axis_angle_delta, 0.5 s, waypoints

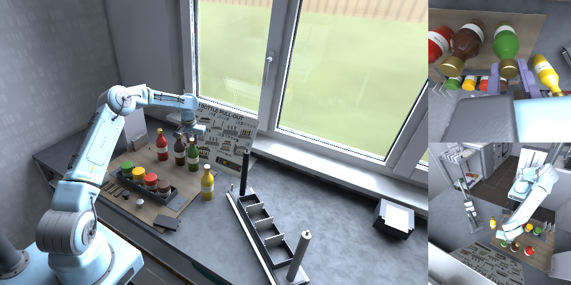R 690 83 187, 0 0 -100, 26 -96 0, 28. Base. Camera -80 -539 886, 69 43 -58, 54 -84 1

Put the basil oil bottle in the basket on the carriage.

position: -0.2 -0.1 1.4; gripper: 2.1
base: 0.0 0.1 0.0
